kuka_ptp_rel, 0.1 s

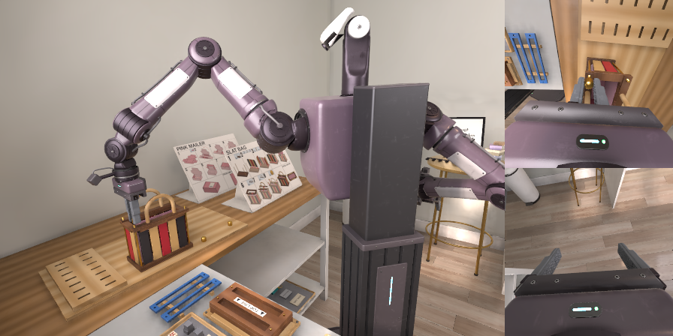R joints -49 31 12 126 25 -60 51, 323 -478 -5, 40 -55 -73, -81 -59 0, 110. L joints 152 32 87 106 38 37 59, 97 649 184, 0 0 -100, 81 59 0, 17. Torso joints 663. Base. Camera -743 419 542, 95 -14 -27, -16 -98 -6

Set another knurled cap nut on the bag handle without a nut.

L: PTP_REL {A1 -0.03, A2 0.38, A3 0.06, A4 -0.24, A5 -0.06, A6 -0.15, A7 -0.05}
L: GRIP(0.0)
